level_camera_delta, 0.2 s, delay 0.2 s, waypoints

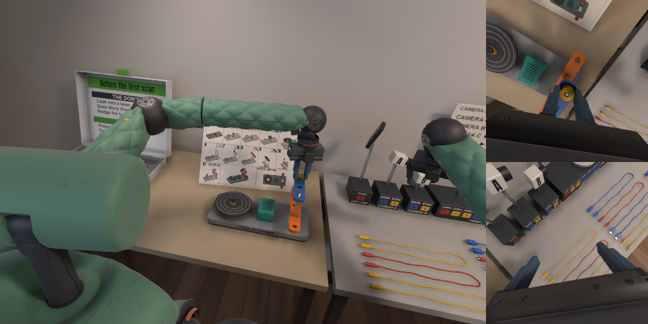R 596 424 646, 41 88 24, 71 -14 -69, 110. L 231 493 775, 0 100 0, 100 0 10, 27. Base. Camera 679, 3 50 86, 100 -6 0

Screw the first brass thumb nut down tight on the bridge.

R500500500 L500500501500553500493 B500500500
